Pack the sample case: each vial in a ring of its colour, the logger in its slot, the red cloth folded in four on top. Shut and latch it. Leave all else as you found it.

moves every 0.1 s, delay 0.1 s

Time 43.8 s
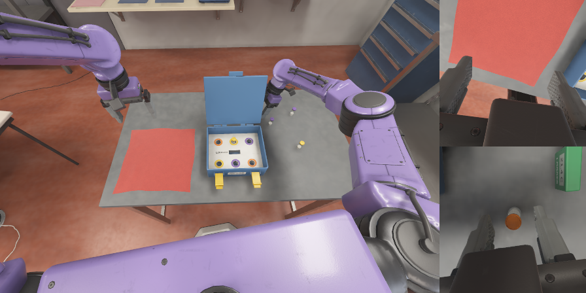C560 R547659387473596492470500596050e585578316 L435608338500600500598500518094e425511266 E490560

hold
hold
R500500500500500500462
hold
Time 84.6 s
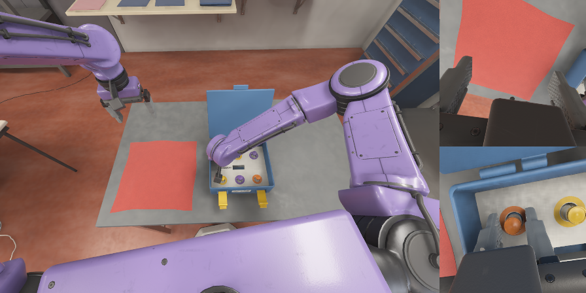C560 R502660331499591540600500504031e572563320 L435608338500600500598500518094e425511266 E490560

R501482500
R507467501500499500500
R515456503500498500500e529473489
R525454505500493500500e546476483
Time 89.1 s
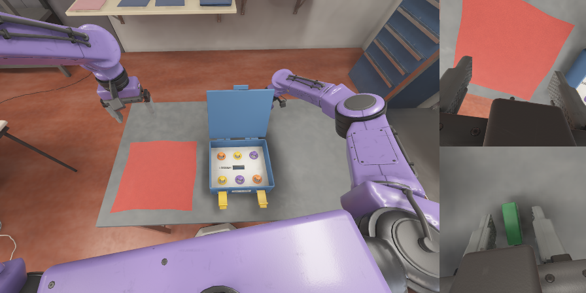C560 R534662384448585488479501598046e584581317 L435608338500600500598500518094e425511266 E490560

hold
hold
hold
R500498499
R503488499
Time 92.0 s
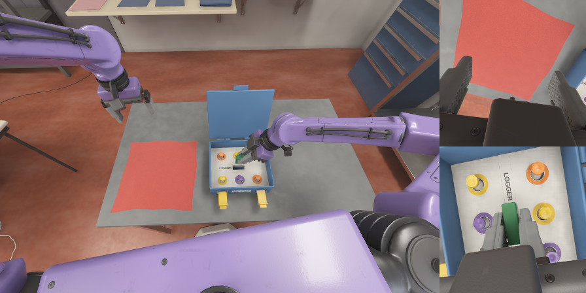C560 R519648319447585498496500600019e619568292 L435608338500600500598500518094e425511266 E490560

hold
hold
hold
hold
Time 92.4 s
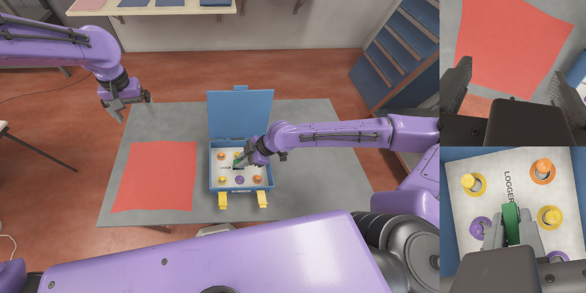C560 R518652319447585498496500600019e618568293 L435608338500600500598500518094e425511266 E490560

R501505500
R502510499
R502516499
R501518499
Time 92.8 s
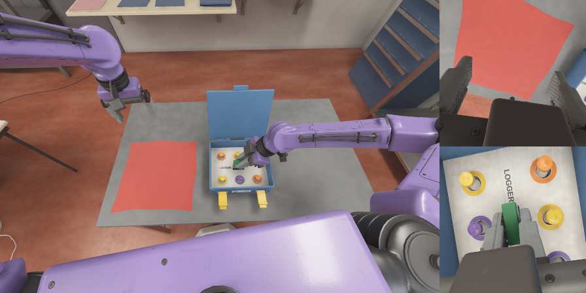C560 R519654319447585498496500600019e618569294 L435608338500600500598500518094e425512266 E490560

R500518500500501500500
R500516500
R500512500
hold
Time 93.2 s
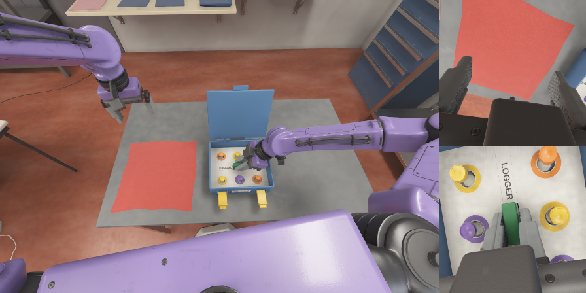C560 R519660319447585498496500600019e616570296 L435608338500600500598500518094e425511266 E490560

hold
hold
hold
R501502499500500500510 L498504498500504500460
R501500499500500500508 L495509496500509500460
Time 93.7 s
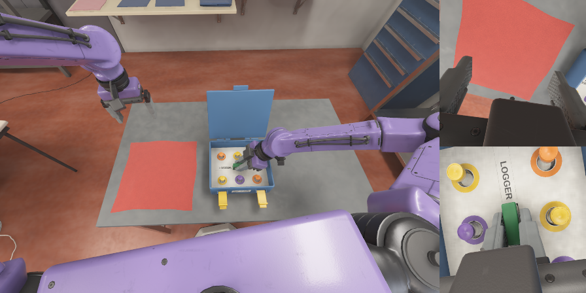C560 R519660319447585498497500600019e616570296 L435608338500600500598500518094e425512266 E490560

R500491499 L492515492500516500460
R498479500 L489520490500521500500
R490463500500500499500e502488497 L487523488500524500500
R480454500500500498500e494484505 L486524487500526500500
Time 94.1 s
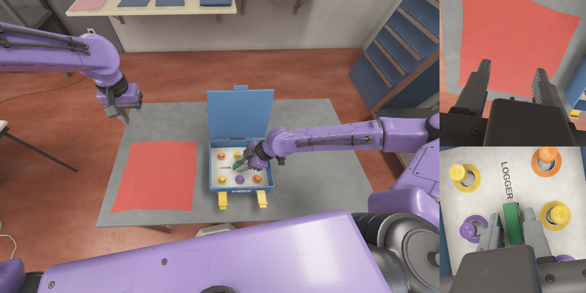C560 R519658318447585498497500600027e616570295 L433612336500600500600500505052e422512266 E490560

R466456499500499492500e475475525 L486524487500526500500
R454466499500499486525 L485524487500526500500
R444480499500500482500 L485525487500526500500
R438492500500500481500 L485526487500526500500
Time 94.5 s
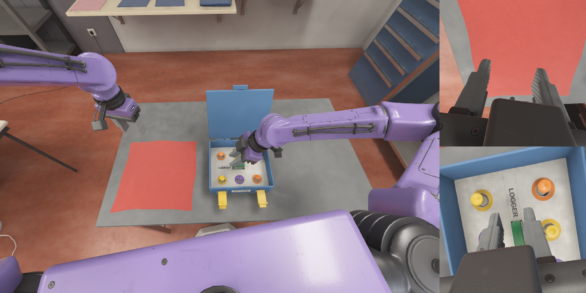C560 R508644319455589498496500600050e604559306 L428620332500600500596500473052e413516266 E490560

R436500499500501481500e402472544 L485525487500526500500
R436504498501500481500e398482533 L486524487500526500500
R437509496501500482500e399492522 L487524487500526500500
R438515495501500482500e400500512 L487524487500526500500
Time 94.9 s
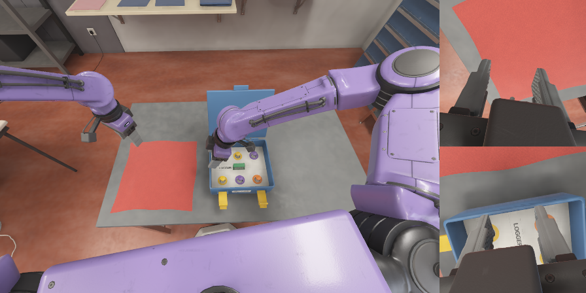C560 R491643318472596498497501600052e581552316 L424628328500600500586500449052e408518266 E490560

R443522494501500484500e407508503 L486524487500526500500
R449528494501500485500e416518497 L486525487500526500500
R461528495501500488500 L486524487500526500500
R472523496501500491500 L487524487500526500500
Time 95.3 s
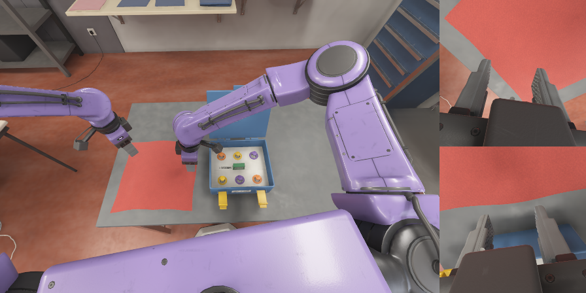C560 R470650317494600499497501600052e545556318 L419636323500600500565500424052e400524265 E490560

R484514498 L487524487500526500500
L487524487500526500500
R498502500500500499500 L487524487500526500500e479519496
L486524487500526500500
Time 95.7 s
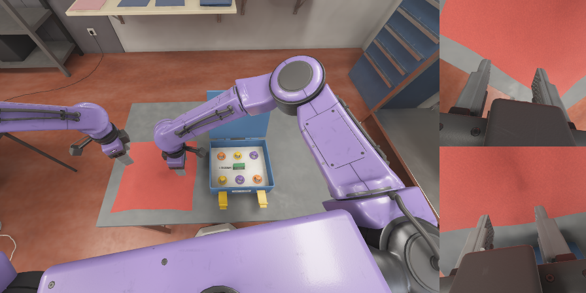C560 R465655316500600500497500600052e538558316 L415643320500600500544499410052e395528265 E490560

L486524487500525500500
L487523488500524500500
L490519490501520500500
L492514493501516500500
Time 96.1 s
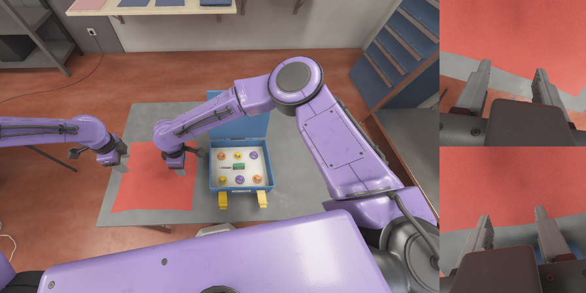C560 R465655316500600499497501600052e538559316 L410652315500600499514499401052e388535263 E490560

L495508496
L497504498
hold
hold
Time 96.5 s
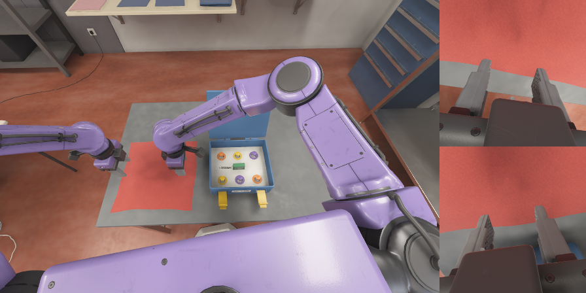C560 R464655316500600500497500600052e538559316 L409655314501600500503500400052e387537263 E490560

hold
R500509500 L501509500
R500518500 L500518500
R500529500 L500528500
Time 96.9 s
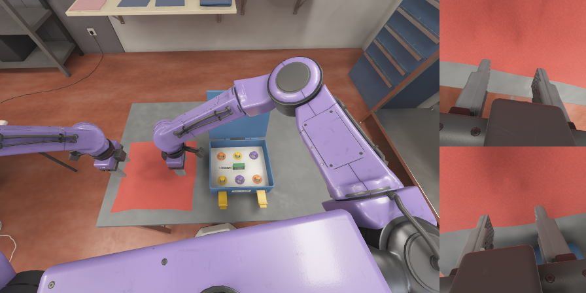C560 R464656316500600500497500600052e537559316 L408656314500600500503500400052e387537263 E490560

R499532501 L499532500
R500529500 L499529500
R500523500e497516500 L500523499e501515511
R500517499 L500516500
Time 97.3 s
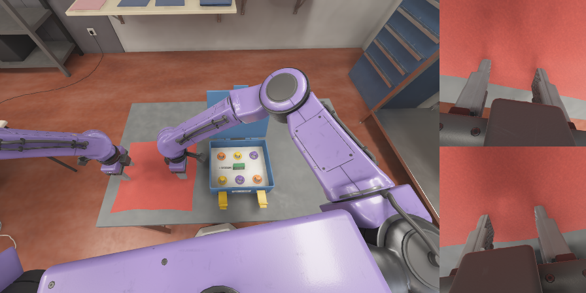C560 R464666316500600499497501600052e535565316 L408666314500600500503500400052e388543269 E490560

R500513500500500501490 L501512499500500500490
R500508499 L501508499
R501506498500500500490 L500505499500500500490
L500505498
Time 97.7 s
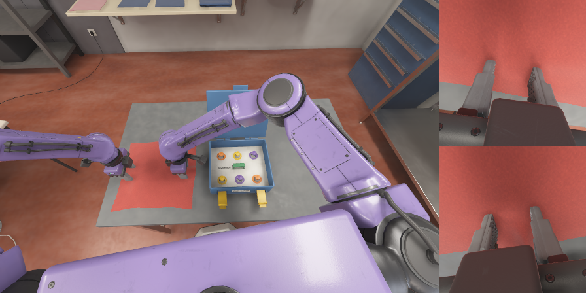C560 R464669316499600500497500600032e534567317 L408669314500600500503500400032e388545271 E490560

R500506498500500499490 L499505498500500500490
hold
R500506498499500500490 L499505498499500500490
R500506497499500500490 L499505498499500499490
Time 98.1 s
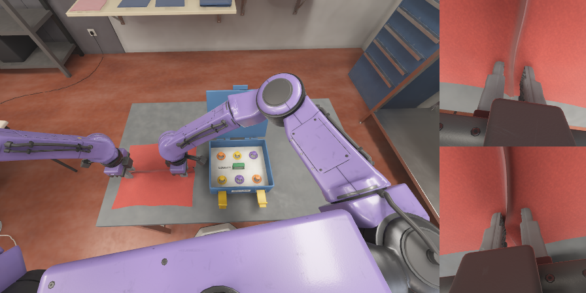C560 R464668316500600500497500600013e533567317 L408668314499600500503500400013e388544271 E490560

R501506498499500500494 L499505498499500499494
R501506497500500500494 L499505497499500499494
hold
R501504497 L499504497
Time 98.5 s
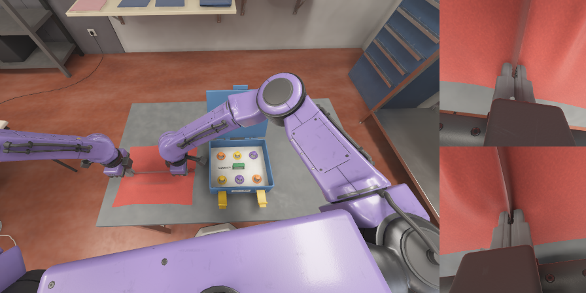C560 R464668315499600500497500600004e534567316 L408668313500600500503500400004e388544271 E490560

R501502497 L499502496
R500498497 L499497496
R500493498 L499492496500500500495
R500492499499500500495
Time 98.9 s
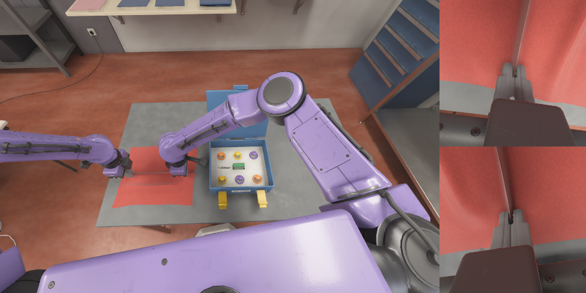C560 R464668314500600500497500600003e534566316 L408668312500600500503500400002e388543269 E490560

L500493499
hold
hold
hold
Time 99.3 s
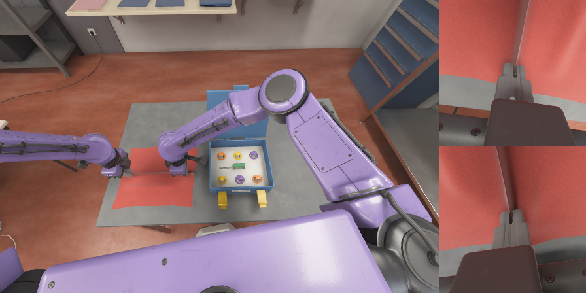C560 R464666314499600499497501600002e534565316 L408666312500600500503500400002e388542269 E490560

hold
hold
hold
R501489497 L501489497
R501476493e505484500 L500476493
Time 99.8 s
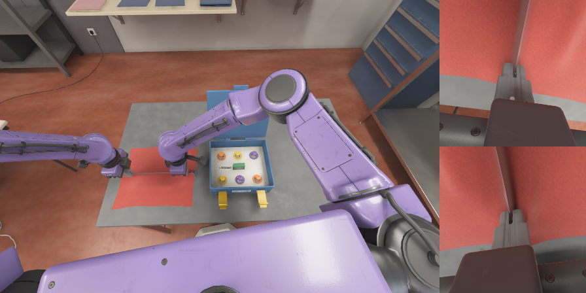C560 R464666314499600499497501600002e535565316 L408666312500600500503500400002e388542268 E490560

R500459486498500499500e509476500 L500459486498500500500
R501447476496499499500e511470499 L500447477495500500500e492470460
R501440469493499499500e513467498 L501440469493499500500e493468453
R502438463492499499500e513467496 L501438462491499500500e496468449
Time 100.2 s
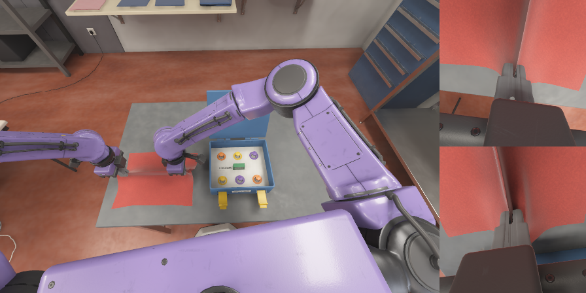C560 R464654309500600497497503600002e538556316 L408653307500600498503498400002e386533257 E490560

R502438460490500499500e513469495 L502439459489500500500e500469448
R502439459489500499500e512472494 L502440458488500500500e504471449
R502444461489500499500e511477495 L502444460488500500500e508475455
R502454467489499499500e508484496 L501453465488500500500
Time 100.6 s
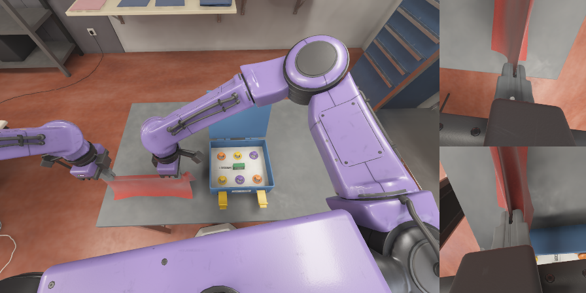C560 R465636299500599489497511599002e541548315 L409636297501599490503490401002e386525244 E490560

R501481482492499499500 L500479481491500500500
R500507501 L500507499
R499528517 L499528516
R499536527500500500500 L498537527500500500500
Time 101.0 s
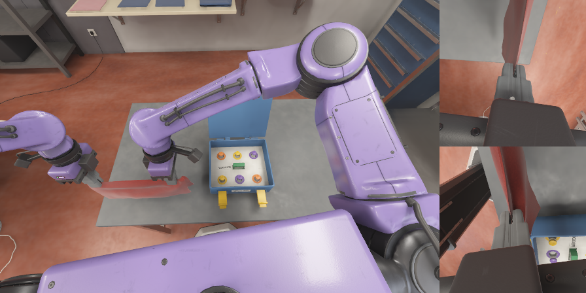C560 R465627292501598480496520598002e543545315 L409626289501598480503480402002e387521238 E490560

R499538532502500500500e497524507 L498538533503500500500
R500537534505500501500e497523506 L499536535505500500500
R500536535506500501500e496522505 L500535536507500500500
R499535537507500501500e495522504 L499535537507500501500
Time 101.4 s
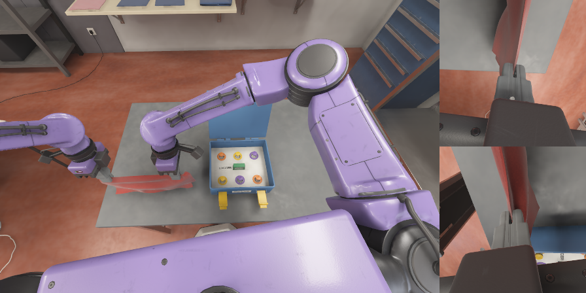C560 R465638300501598481496519598002e542552316 L409638297501598480503480402002e387527250 E490560

R499536538506500500500 L499536538507500500500
R499536539506500500500 L498536539507500500500
R499536540506500500500 L499536540507500500500
R499534539507500501500 L499534539507500500500e506528530
